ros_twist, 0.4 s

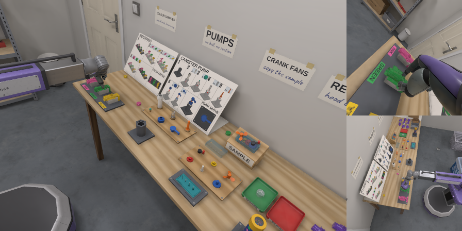R 718 -71 64, 18 -7 -98, 38 93 1, 0, tips 15 36 121, 16 67 122, 7 32 72, -8 29 66, -18 31 58. Base. Camera -7 -951 745, 69 35 -63, 52 -85 10

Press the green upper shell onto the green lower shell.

twist: {linear: {x: 0.000, y: 0.000, z: 0.000}, angular: {x: 0.00, y: 0.00, z: 0.00}}
gripper: {position: 0.010}
thumb: {thumb_x: -0.001, thumb_y: -0.025, thumb_z: 0.001}
index: {index_x: 0.000, index_y: 0.017, index_z: 0.002}
middle: {middle_x: 0.000, middle_y: 0.004, middle_z: 0.011}
ring: {ring_x: 0.001, ring_y: 0.000, ring_z: 0.012}
little: {little_x: -0.001, little_y: 0.000, little_z: 0.003}
cmd_vel: {linear: {x: 0.000, y: 0.000}, angular: {z: 0.000}}
